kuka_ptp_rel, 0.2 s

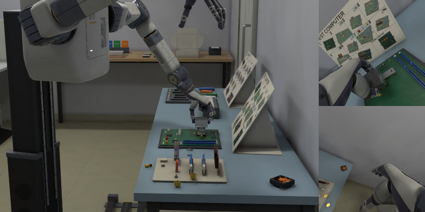R joints 112 18 -78 112 -101 102 -89, 451 18 1336, 0 0 -100, 100 0 0, 96, tips 15 -12 123, 21 106 124, 4 106 125, -13 107 122, -28 104 102. L joints 72 94 -130 83 56 5 43, 326 649 879, 0 -1 -100, -97 -22 0, 48, tips 15 -15 124, 24 -78 125, 6 -78 125, -10 -43 56, -22 -42 51. Torso joints 847. Base. Camera 749 -1410 1431, -28 93 -23, 96 29 0

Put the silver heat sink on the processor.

R: PTP_REL {A1 0.09, A2 -0.05, A3 0.27, A4 -0.23, A5 0.13, A6 0.21, A7 -0.21}
L: PTP_REL {A1 -11.35, A2 -0.22, A3 10.52, A4 0.33, A5 5.06, A6 0.59, A7 -4.14}
L: GRIP(33.8)
SET_torso({t1 -2.3})
